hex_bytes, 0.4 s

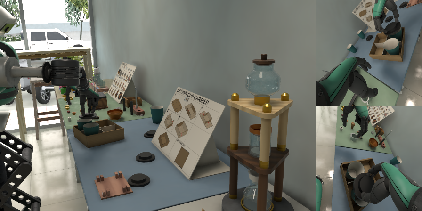R -366 405 1473, -5 99 -10, 30 11 95, 50, tips 15 11 124, 24 76 125, 6 76 125, -9 41 57, -21 40 52. L -483 406 1692, -1 100 -1, -98 -1 22, 62, tips 15 -8 125, 24 -85 125, 7 -85 125, -10 -40 66, -22 -39 59. Base. Camera 557, -1 25 97, 100 4 0

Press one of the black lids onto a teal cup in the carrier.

A43A748878567F67E2A268008008008008008008008008007F88197EE7FD8097F48008008008008008005A5800800800800800800800800800800800800800800800800800800
